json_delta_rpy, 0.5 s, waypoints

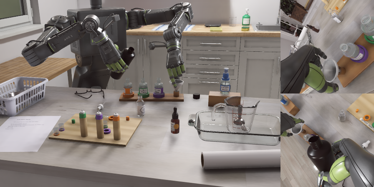R 467 -82 175, -38 70 -60, 76 -13 -63, 48, tips 15 16 124, 20 79 125, 3 80 125, -13 76 121, -28 76 109. L 606 106 81, 19 19 -96, -71 71 0, 53, tips 15 0 124, 15 -93 125, 6 -44 75, -10 -40 66, -21 -39 59. Base. Camera 1732 -747 512, -81 48 -32, 52 86 -3

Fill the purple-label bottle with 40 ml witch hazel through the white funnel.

{"right": {"position": {"x": 0.0, "y": -0.2, "z": 0.8}, "rotation": {"roll": 0.0, "pitch": 0.1, "yaw": 0.0}, "grip": 0.35, "thumb": {"thumb_x": 4.4, "thumb_y": 47.8, "thumb_z": -18.5}, "index": {"index_x": -0.7, "index_y": -27.2, "index_z": -6.9}, "middle": {"middle_x": 1.2, "middle_y": -15.2, "middle_z": -4.0}, "ring": {"ring_x": 1.2, "ring_y": -6.0, "ring_z": -0.9}, "little": {"little_x": 0.1, "little_y": -0.1, "little_z": 0.0}}, "left": {"position": {"x": 0.2, "y": -0.4, "z": -0.1}, "rotation": {"roll": -0.3, "pitch": -0.3, "yaw": 0.5}, "grip": 0.37, "thumb": {"thumb_x": 0.0, "thumb_y": -11.4, "thumb_z": 0.0}, "index": {"index_x": 0.0, "index_y": 10.3, "index_z": 0.0}, "middle": {"middle_x": -0.2, "middle_y": 0.3, "middle_z": 0.5}, "ring": {"ring_x": -0.1, "ring_y": 0.1, "ring_z": -0.5}, "little": {"little_x": 0.2, "little_y": 0.1, "little_z": 0.1}}, "base": {"forward": 0.0, "left": -0.3, "turn_left": 0.0}}
